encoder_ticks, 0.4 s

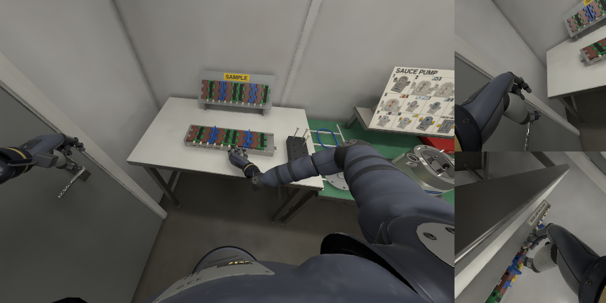R joints 61 38 -118 93 -48 -60 37, 590 -169 58, 93 -35 -9, 33 93 -17, 22, tips 15 28 124, 24 64 125, 7 66 126, -10 40 66, -22 39 60. L joints 79 94 -82 130 50 -48 52, 478 375 287, 26 0 -97, -97 0 -26, 29, tips 15 -17 125, 15 -77 125, 6 -44 74, -10 -40 66, -22 -39 60. Torso joints 820. Base. Head -11 52. Camera 123 -14 665, 60 -12 -79, -19 -98 0
2738,2476,701,3112,1502,1365,2466,22,15,28,124,24,64,125,7,66,126,-10,40,66,-22,39,60,2947,3122,1113,3530,2618,1502,2640,29,15,-17,125,15,-77,125,6,-44,74,-10,-40,66,-22,-39,60,820,0,0,2048,1921,2640

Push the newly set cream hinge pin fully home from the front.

2743,2481,734,3178,1627,1323,2397,22,15,27,124,24,65,125,6,66,126,-10,40,66,-21,39,60,2947,3124,1113,3531,2619,1504,2639,28,15,-17,124,15,-77,125,6,-44,74,-10,-40,66,-21,-40,59,820,0,0,2048,1921,2640
